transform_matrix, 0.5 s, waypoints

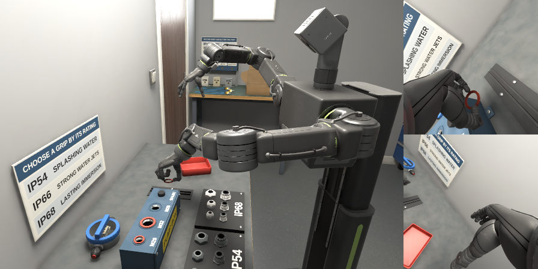R 447 -353 315, 0 0 -100, 100 0 0, 81, tips 13 -10 103, 18 89 104, 3 90 105, -11 90 102, -24 88 86. L 554 -42 73, 5 18 -98, -97 25 0, 18, tips 14 -18 91, 14 -60 91, 5 -37 57, -8 -35 51, -18 -34 46. Base. Camera 522 782 590, -10 -92 -38, -99 10 1
right matrix: 0.000 1.000 -0.002 0.447 1.000 0.000 0.003 -0.353 0.003 -0.002 -1.000 0.315; gripper: 0.081; thumb: 0.013 -0.010 0.103; index: 0.018 0.089 0.104; middle: 0.003 0.090 0.105; ring: -0.011 0.090 0.102; little: -0.024 0.088 0.086
left matrix: -0.248 -0.968 0.049 0.554 -0.951 0.253 0.178 -0.042 -0.185 -0.003 -0.983 0.073; gripper: 0.018; thumb: 0.014 -0.018 0.091; index: 0.014 -0.060 0.091; middle: 0.005 -0.037 0.057; ring: -0.008 -0.035 0.051; little: -0.018 -0.034 0.046
base: 0.000 0.000 0.000

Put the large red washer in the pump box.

right matrix: 0.000 1.000 -0.004 0.447 1.000 0.000 0.002 -0.352 0.002 -0.004 -1.000 0.315
left matrix: -0.237 -0.971 0.016 0.588 -0.969 0.237 0.067 0.076 -0.069 0.001 -0.998 0.102; gripper: 0.003; thumb: 0.014 -0.020 0.090; index: 0.014 -0.057 0.090; middle: 0.005 -0.037 0.056; ring: -0.008 -0.035 0.050; little: -0.018 -0.034 0.045
